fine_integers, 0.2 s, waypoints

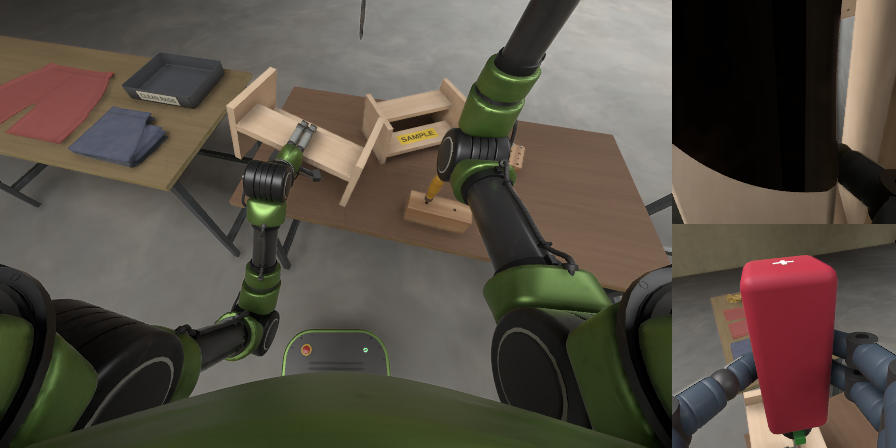R 551 -42 663, 59 80 -15, 81 -59 1, 35, tips 0 -22 142, 12 30 148, -12 30 148. L 619 73 271, 94 -35 0, 12 32 -94, 11, tips 0 20 144, 12 -10 146, -12 -8 145. Base. Head 0 60. Camera 103 0 700, 49 0 -87, 0 -100 0
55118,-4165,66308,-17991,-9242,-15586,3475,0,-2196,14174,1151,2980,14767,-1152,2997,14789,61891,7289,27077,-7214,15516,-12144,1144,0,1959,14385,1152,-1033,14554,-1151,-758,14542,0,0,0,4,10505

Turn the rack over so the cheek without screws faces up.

55000,-4174,66402,-17992,-9252,-15592,1947,0,1049,12433,1151,-155,13652,-1152,-242,13668,61947,7288,27382,-9162,15019,-13753,0,0,-1349,12660,1152,1857,12815,-1152,1487,13200,3,3,-1,-24,10508
